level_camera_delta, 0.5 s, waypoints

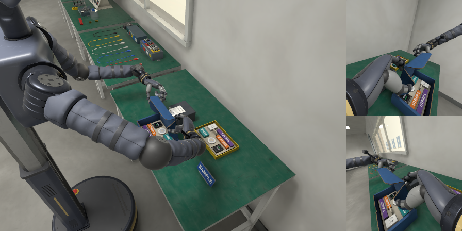R 6 783 753, -64 57 51, 41 -30 86, 51, tips 15 12 125, 24 79 125, 6 79 126, -10 41 66, -21 39 60. L -88 783 928, 7 57 -82, -95 30 13, 51, tips 15 -12 124, 24 -78 125, 6 -78 125, -10 -40 66, -21 -40 59. Base. Camera 1753, 0 69 72, 100 -1 0

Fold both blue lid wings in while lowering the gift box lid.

R497499506499498500476t500510499i500494500m500494499r500500495l501500496 L504499494500500500483t501489499i500506499m500506499r500500495l501499496 B500500500
